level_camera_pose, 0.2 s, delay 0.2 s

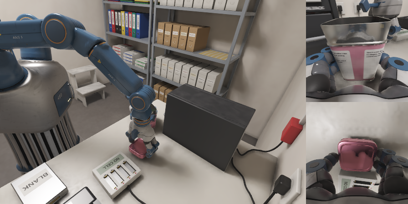R -18 483 445, 0 100 0, 81 0 -58, 75, tips 0 -49 116, 15 48 118, -15 48 117. L -7 480 623, 46 12 -88, -89 0 -46, 67, tips 0 47 116, 15 -42 117, -15 -42 117. Camera 1426, 3 53 85, 100 -6 0
R495621361500600500581500442075t500500500i500500500m500500500 L498620406546512412411500454067t500500500i500500500m500500500

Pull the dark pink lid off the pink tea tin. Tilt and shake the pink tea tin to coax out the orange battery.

R495625361500600500581500442060t500522496i500482498m500482498 L498620406546512412411500454052t500478495i500519495m500519495
